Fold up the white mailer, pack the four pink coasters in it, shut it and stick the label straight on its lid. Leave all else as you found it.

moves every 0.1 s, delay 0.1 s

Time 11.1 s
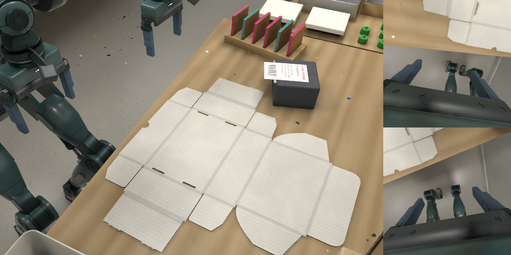C545 R426624384501600500446500416110e367582338 L479631458500600500447500415110e465588531

hold
B504502501
B516506503
B530511506
B543515508
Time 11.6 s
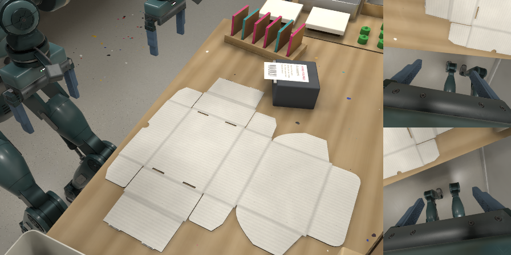C545 R430624383501600500447500416110e370582337 L483631458500600500447500415110e468588531

B550518510
B550518510
B547517510
B538514508
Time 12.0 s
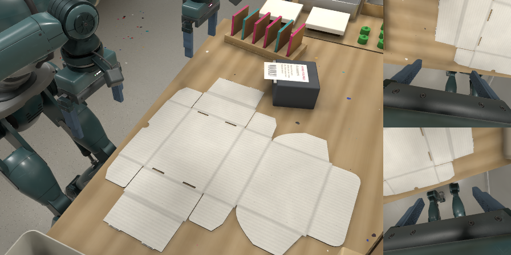C545 R455624381501600500449500414110e394582333 L505631457500600500450500414110e487588530

B525509505
B510504502
hold
hold
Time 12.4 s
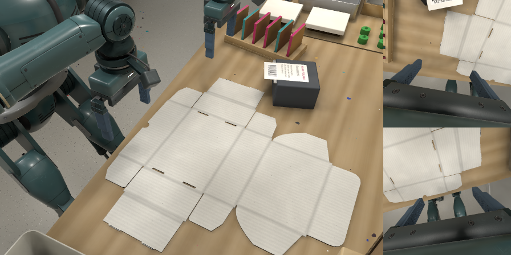C545 R466624380500600500450500413110e409582331 L515631457499600500451500413110e498588529

hold
hold
hold
hold
R497511499500500500460 L492507494500500500460
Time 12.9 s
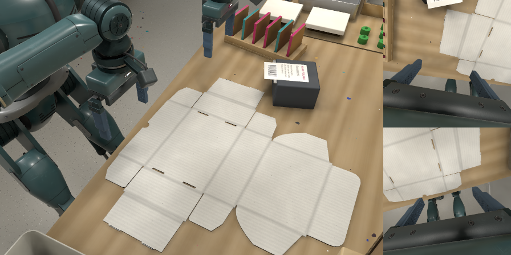C545 R465624380501600500450500413110e408582331 L514631457500600500451500413110e498588529

R494524497500499500460 L483515487500500500460
R492531495500499500460 L476521482500499500460
R492534495500499500460 L473524480500499500460
R492536496500499500460 L471526479500500500460
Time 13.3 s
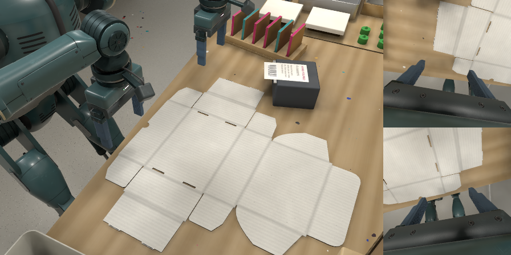C545 R463633379501600500451500413090e407586329 L508637452500600500451500413093e499590526

R492537496500499501460 L472526479500500500460
R493535497500500501464 L478528484499499500461e506506483
R495533498500500500500 L484530489e504506488
R498526499e499509499 L493526494e503510494
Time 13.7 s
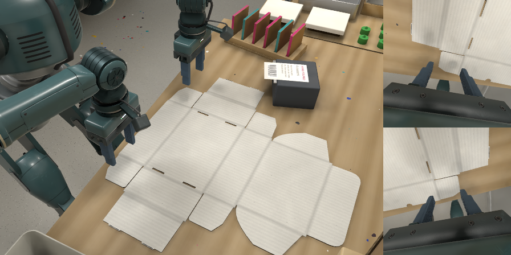C545 R460649377500600500452500412054e404594326 L497649444500600500452500412057e503592518

R499520500 L498521498e502511498
R500511500 L500511500500500500500e501505499
hold
L500500500
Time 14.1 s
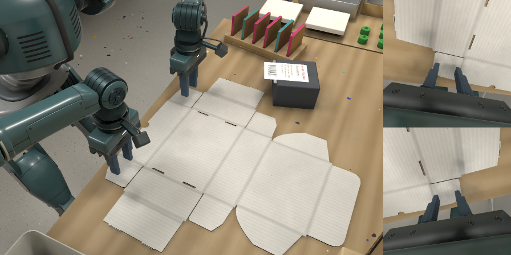C545 R459658377500600500452500412036e404597326 L495658442500600500452500412036e504596516

hold
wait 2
R501509500 L500509500
R502518500 L500518500
R502519500 L500520500
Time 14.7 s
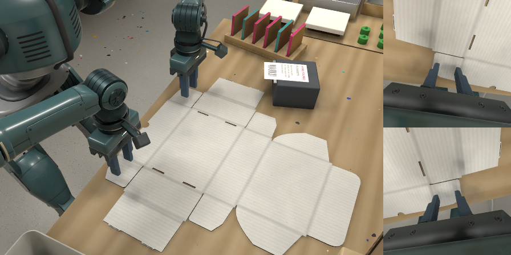C545 R459659377500600500452500412036e404598326 L495659442500600500452500412036e504596516

R500515500 L500516499500501500500
R495509499 L497510498
R491509498 L493510497
R484509496501501502500 L487510495500501501500
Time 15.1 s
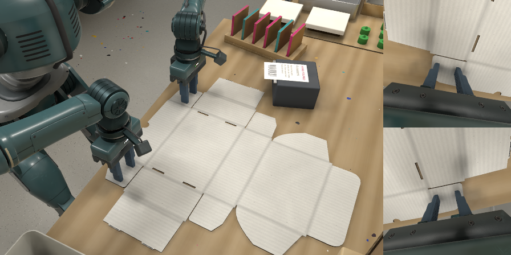C545 R460664377502600499452500412036e404601326 L495664442501600500452500412036e504598516

R479509494 L482510493
R481509495500501502500 L483510494501501501500
R484509496500501502500 L486510496
L490510498
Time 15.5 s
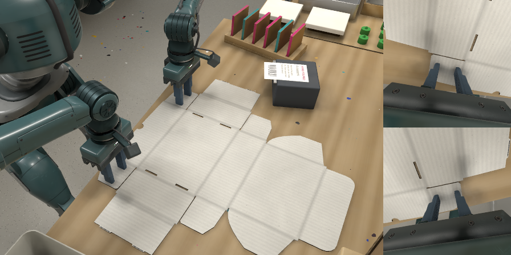C545 R455664375501600499451500413036e399601324 L491663440502600499451500413034e505599513

R493509499 L493510499501501502500
hold
hold
R495502498501501501500 L495495499e500493499
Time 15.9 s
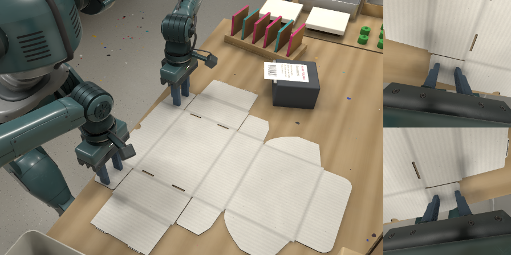C545 R453664374501600500451500413036e397601323 L489664439501600500451500413034e505599512

R495496496502503500500 L493481495
R496492494503504499500 L491471483
R498490494504504498500 L486472472
R499495492505506497500 L485485468
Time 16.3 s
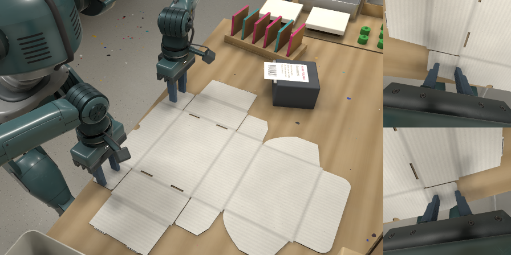C545 R451662373502600502448503415036e394601322 L486657436500600500451500413036e505595508

R499500491505507497500 L486500471
R499505493504506497500 L490518481
R499507496502503498500 L496531491
R499509498 L499530497499500500500e501512495
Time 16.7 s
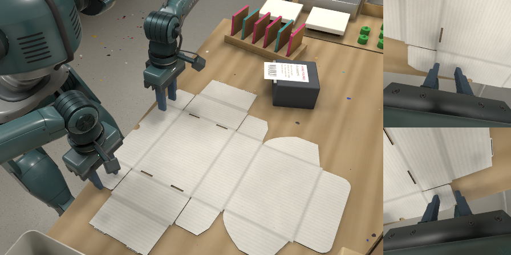C545 R451662370507599509441511420036e386602320 L481656424500600501451501413036e506594494

R500509499500501500500 L500522500
R500506500 L500511501
R500505500
hold
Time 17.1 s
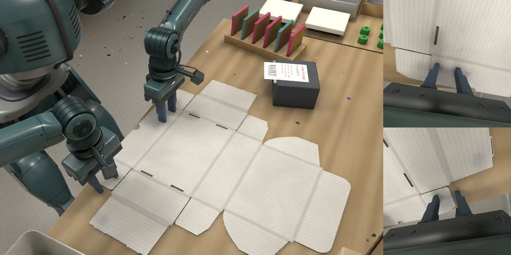C545 R451664369508599509439512421036e386603320 L481664423500600499451500413036e506597493

hold
R500504502
R501502505501501500500
R503502508
R504502510
